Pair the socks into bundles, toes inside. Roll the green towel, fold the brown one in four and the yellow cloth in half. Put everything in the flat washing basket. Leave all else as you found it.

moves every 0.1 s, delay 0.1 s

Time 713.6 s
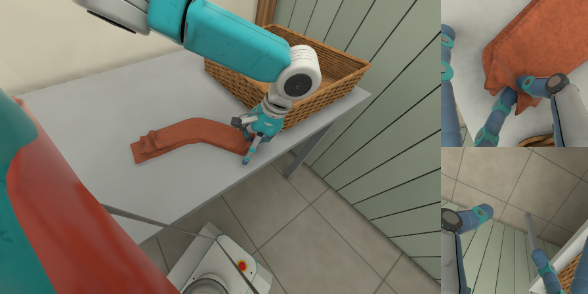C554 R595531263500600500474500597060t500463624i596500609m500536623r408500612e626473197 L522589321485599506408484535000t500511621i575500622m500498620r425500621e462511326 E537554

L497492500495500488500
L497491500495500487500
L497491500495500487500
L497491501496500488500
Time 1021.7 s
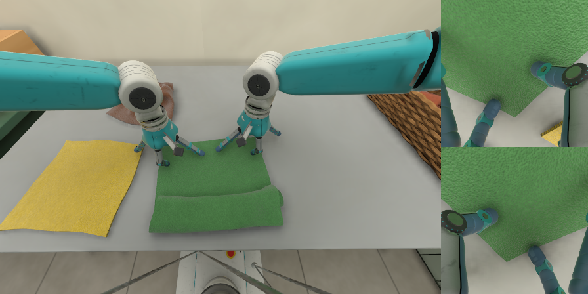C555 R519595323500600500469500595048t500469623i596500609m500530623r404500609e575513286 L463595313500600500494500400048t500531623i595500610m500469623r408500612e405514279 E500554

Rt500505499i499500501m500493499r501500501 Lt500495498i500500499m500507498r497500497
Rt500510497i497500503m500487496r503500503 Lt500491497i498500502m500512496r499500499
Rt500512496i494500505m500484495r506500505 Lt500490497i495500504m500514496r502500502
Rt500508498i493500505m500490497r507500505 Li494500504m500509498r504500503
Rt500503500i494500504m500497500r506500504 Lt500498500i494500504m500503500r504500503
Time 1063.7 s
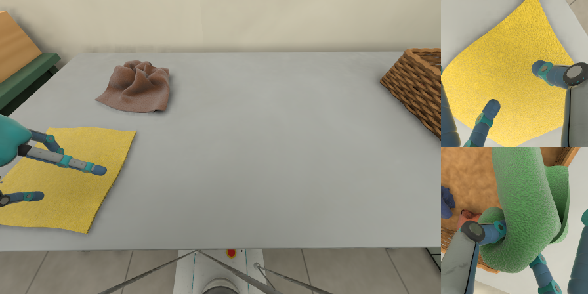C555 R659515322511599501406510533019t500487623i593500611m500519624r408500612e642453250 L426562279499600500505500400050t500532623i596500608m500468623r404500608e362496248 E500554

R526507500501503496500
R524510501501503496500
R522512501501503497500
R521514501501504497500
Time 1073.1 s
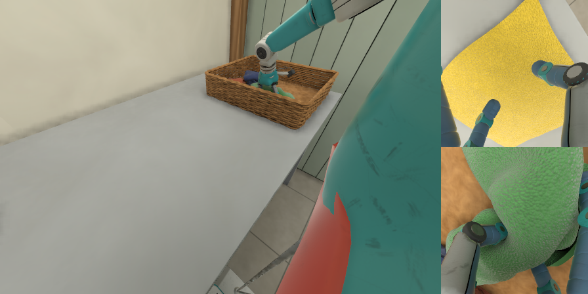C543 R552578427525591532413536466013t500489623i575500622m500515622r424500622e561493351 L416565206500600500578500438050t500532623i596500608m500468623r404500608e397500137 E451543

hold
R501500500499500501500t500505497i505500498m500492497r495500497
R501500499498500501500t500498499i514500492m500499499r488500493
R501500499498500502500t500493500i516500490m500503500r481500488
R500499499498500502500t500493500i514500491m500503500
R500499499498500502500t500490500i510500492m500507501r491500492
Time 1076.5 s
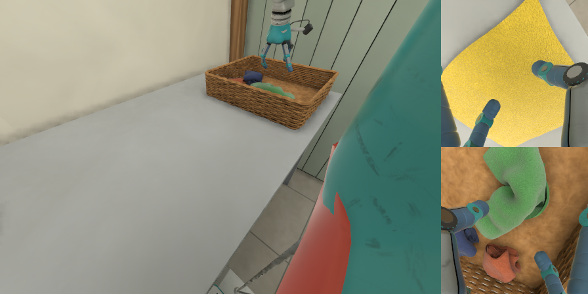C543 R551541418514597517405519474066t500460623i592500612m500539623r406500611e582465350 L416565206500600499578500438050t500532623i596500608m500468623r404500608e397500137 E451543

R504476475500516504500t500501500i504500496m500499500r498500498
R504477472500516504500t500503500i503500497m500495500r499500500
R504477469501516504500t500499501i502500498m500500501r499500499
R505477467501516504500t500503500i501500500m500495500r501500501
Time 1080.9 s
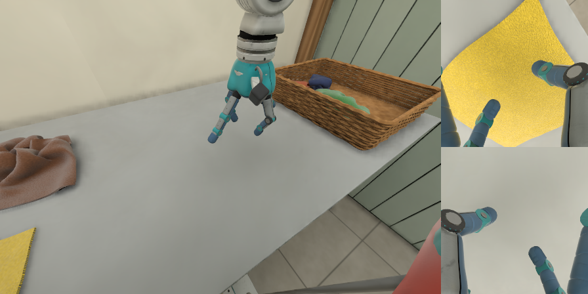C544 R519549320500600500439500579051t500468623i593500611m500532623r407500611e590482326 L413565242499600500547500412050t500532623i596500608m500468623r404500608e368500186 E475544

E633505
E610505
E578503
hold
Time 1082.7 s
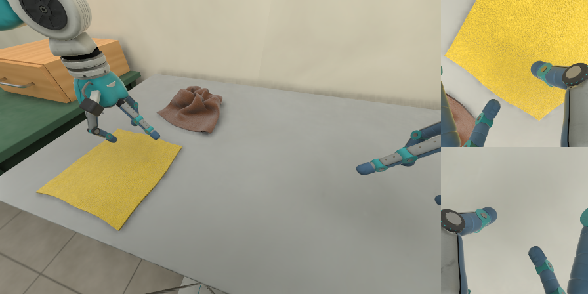C546 R574549284500600500508500600051t500468623i593500611m500532623r407500611e630481240 L443557327500600499460499408049t500531623i596500608m500469623r404500608e379493297 E517546

L501495540500507500500
L501496539500507500500
L501498539500506500500
L501499539501505500500
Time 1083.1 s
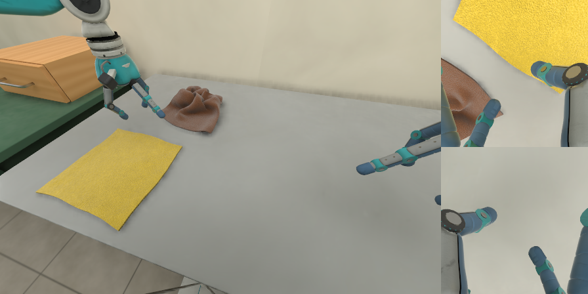C546 R574549284500600500508500600051t500468623i593500611m500532623r407500611e630481240 L444556344500600499452499412049t500531623i596500608m500469623r404500608e387493303 E517546

L502499538501505500500
L502499537500505500500
L502500537500505500500
L503500536501505500500
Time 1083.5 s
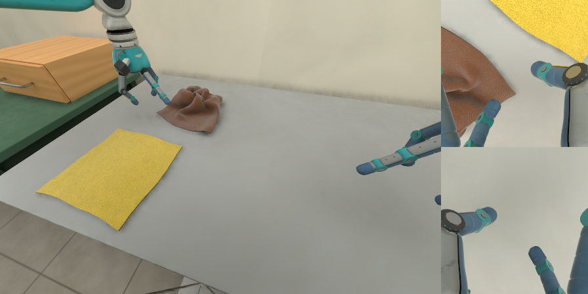C546 R574549284500600500508500600051t500468623i593500611m500532623r407500611e630481240 L444556359501600499446499416049t500531623i596500608m500469623r404500608e395493308 E517546

L503501536501505501500
L502502535501505501500t500499500
L502502532501504500500
L502502529501504500500
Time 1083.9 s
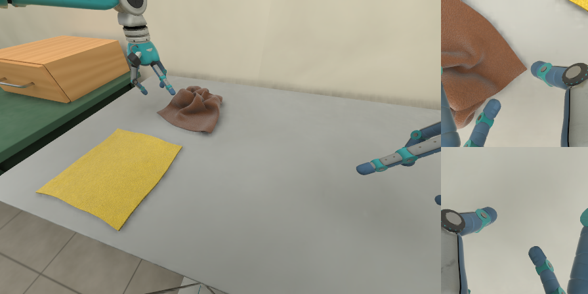C546 R574549284500600500508500600051t500468623i593500611m500532623r407500611e630481240 L446557377500600499439499421048t500530623i596500608m500469623r404500608e414492315 E517546

L502501521500503500500
L501500509
hold
hold
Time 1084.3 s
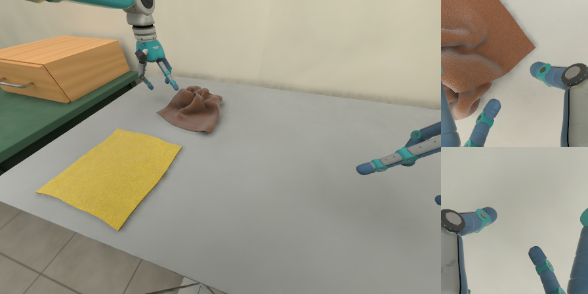C546 R574549284500600500508500600051t500468623i593500611m500532623r407500611e630481240 L447558384501600499436500423048t500530623i596500608m500469623r404500608e425490317 E517546

hold
hold
hold
L499498499
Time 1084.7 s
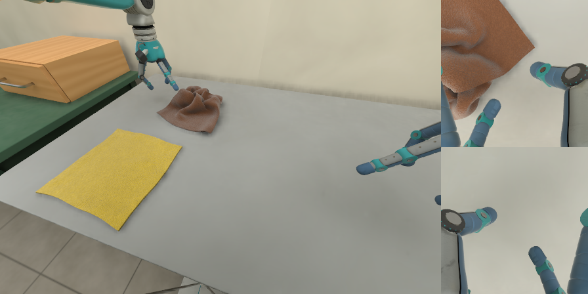C546 R574549284500600500508500600051t500468623i593500611m500532623r407500611e630481240 L447559385500600499436500423048t500530623i596500608m500469623r404500608e425490317 E517546

hold
hold
hold
R500501499e500507498 L500501499
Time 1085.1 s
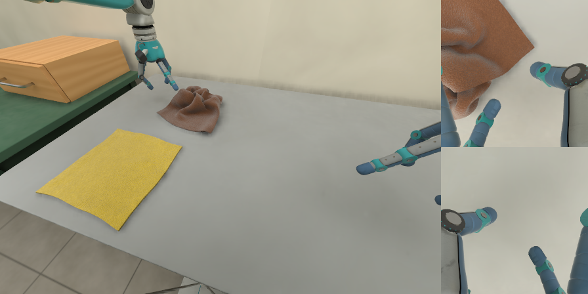C546 R574549284500600500508500600051t500468623i593500611m500532623r407500611e630481240 L446558385500600499436500423048t500530623i596500608m500469623r404500608e424490317 E517546

R500508499e500520496 L500508498e499515498
R500516499e499532495 L500516498e500527497
R500522499e499538495 L500523499e503532497
R499523499e498539495 L500523500e505531498
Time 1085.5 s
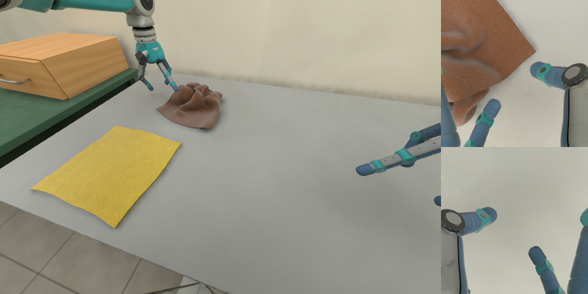C546 R574549284500600500508500600051t500468623i593500611m500532623r407500611e630484239 L446559384501600499436500423048t500530623i596500608m500469623r404500608e424491317 E517546

R499521499e498536496 L500521499e503530498
R500515499e499531497 L500514499e500527498
Re499521497 L500506499e500517498
Le501506499
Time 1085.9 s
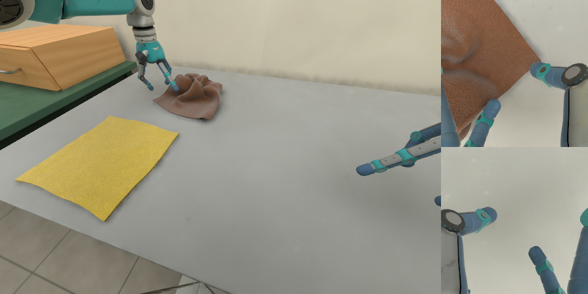C546 R574549284500600500508500600051t500468623i593500611m500532623r407500611e629491237 L446558384500600499436500423048t500530623i596500608m500469623r404500608e426495316 E517546

hold
R499500499
hold
L500500499m500501500
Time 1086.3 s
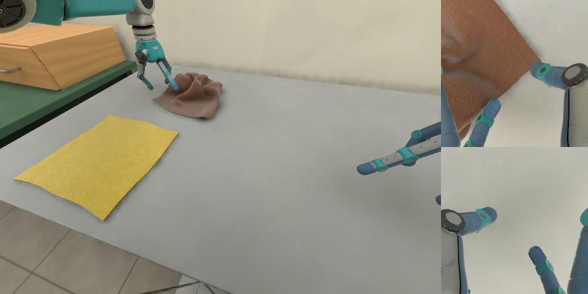C546 R574549284500600500508500600051t500468623i593500611m500532623r407500611e629493237 L446558384500600500436500423048t500530623i596500608m500469623r404500608e426496315 E517546

L500504497500501500500
L501510495t500499500
L502513495500501500500
L502512495
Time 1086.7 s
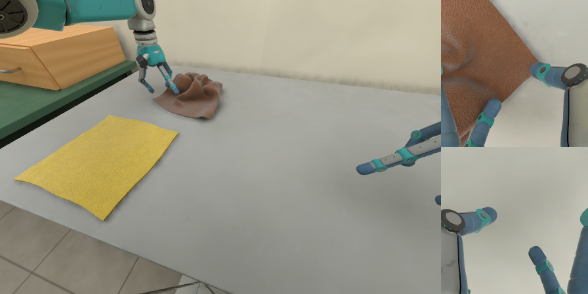C546 R574549284500600500508500600051t500468623i593500611m500532623r407500611e629493237 L447561383500600499436500423046t500529623i596500608m500470623r404500608e426498315 E517546

L501510496501501501500
L500509497
L500508498500501500500t500501500
L499507499
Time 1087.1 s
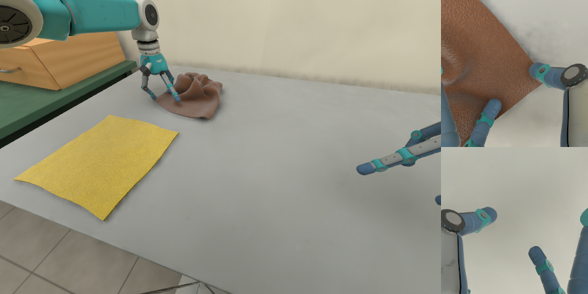C546 R574549284500600500508500600051t500468623i593500611m500532623r407500611e629493237 L447567382499600500435500424046t500529623i596500608m500470623r404500608e426500314 E517546

L500505499
L500505499
hold
hold
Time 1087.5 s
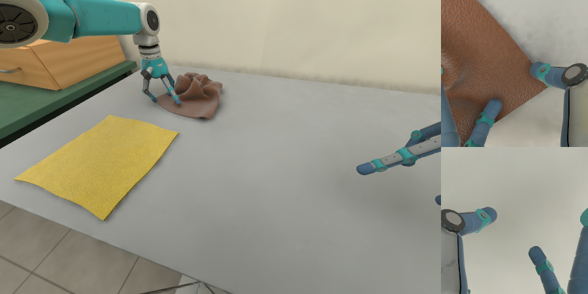C546 R574549284500600500508500600051t500468623i593500611m500532623r407500611e629493237 L447569382500600500434500424046t500530623i596500608m500471623r404500608e428500314 E517546

Lt500497500m500502501
Lt500494498i499500501m500507498r500500501
L499502498t500488496i497500503m500516495r502500502
Lt500485494i494500505m500521491r505500504
Lt500490497i494500505m500514495r505500504
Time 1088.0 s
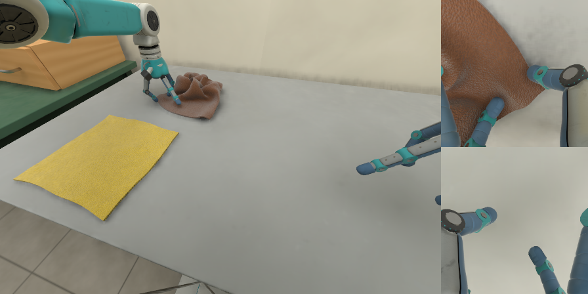C546 R574549284500600500508500600051t500468623i593500611m500532623r407500611e629493237 L447569382500600500434500424027t500521620i595500610m500481619r405500609e429500314 E517546

Lt500497500i494500504m500504500r505500504
Lt500501503i495500504m500497504r505500504
Lt500502502m500496504
Lt500504502i502500499m500493503r499500499
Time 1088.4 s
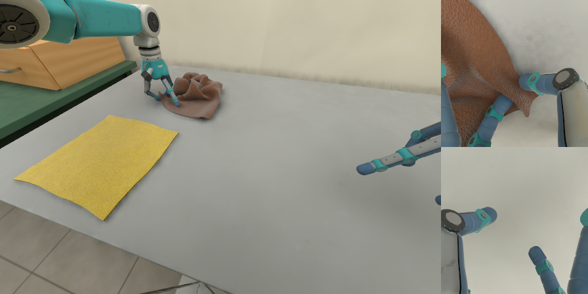C546 R574549284500600500508500600051t500468623i593500611m500532623r407500611e629493237 L447569382500600500434500425015t500516620i588500615m500488619r411500614e429500314 E517546

Lt500507503i505500496m500490504r494500495
Lt500508503i507500494m500489504r492500494
Lt500507502i506500495m500489504
Li506500495m500489504
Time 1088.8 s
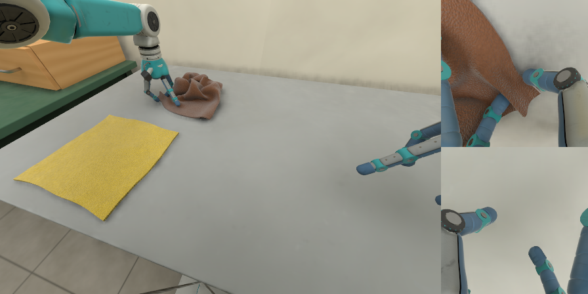C546 R574549284500600500508500600051t500468623i593500611m500532623r407500611e629493237 L447569382500600500434500425027t500523623i591500613m500483621r405500610e429500314 E517546

Lt500501500i503500497m500488504
Li503500498m500488504
Lt500497499m500497501
Lt500494498i499500501m500505499r502500501
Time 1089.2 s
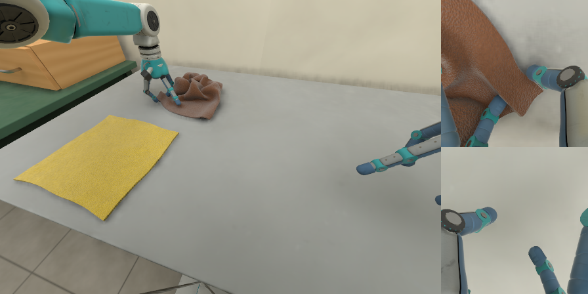C546 R574549284500600500508500600051t500468623i593500611m500532623r407500611e629493237 L447569382500600500434500424034t500525623i595500610m500479622r404500608e428500314 E517546

Lt500490496i496500503m500511496r504500504
Lt500490496i494500505m500513495r505500504
Lt500494498i494500504m500509497r505500504
Lt500499500i495500504m500502500r505500504
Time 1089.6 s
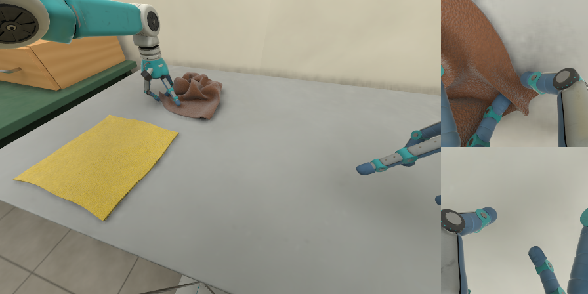C546 R574549284500600500508500600051t500468623i593500611m500532623r407500611e629493237 L447569382500600500434500424014t500515620i591500613m500488618r408500612e429500314 E517546

Lt500500501i494500504m500499501r505500504
Li494500504r506500504
Lt500499500i496500503m500501501
Lt500495498i497500502m500507498
